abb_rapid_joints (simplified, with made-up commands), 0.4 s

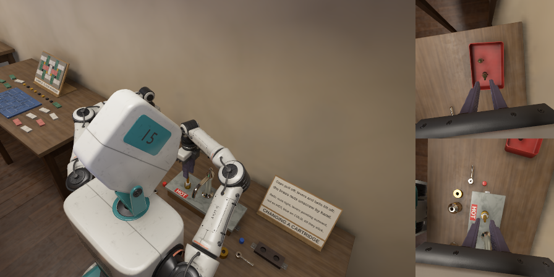R joints 115 -9 -104 68 -61 83 -21, 436 106 1014, 0 0 -100, 100 7 0, 28. L joints 108 59 -107 71 99 -92 -75, 519 459 979, 1 0 -100, 100 7 1, 28. Torso joints 351. Base. Camera -149 -398 1886, 62 44 -65, 63 -77 7
T_ROB_R: MoveAbsJ [114.5,-8.8,-104.2,68.4,-61.0,83.3,-21.5], v10, fine, tool0;
T_ROB_R: g_MoveTo 27.9;
T_ROB_L: MoveAbsJ [108.0,59.0,-106.6,71.2,98.9,-91.6,-75.1], v10, fine, tool0;
T_ROB_L: g_MoveTo 27.9;
Set_torso [351.4];
Set_base [0.0,0.0,0.0];

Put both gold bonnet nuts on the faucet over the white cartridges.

T_ROB_R: MoveAbsJ [122.8,0.5,-100.5,79.0,-56.1,87.5,-19.3], v300, fine, tool0;
T_ROB_R: g_MoveTo 57.9;
T_ROB_L: MoveAbsJ [116.2,61.9,-106.3,86.2,101.6,-98.1,-62.8], v300, fine, tool0;
T_ROB_L: g_MoveTo 57.9;
Set_torso [352.6];
Set_base [-0.1,0.0,0.0];
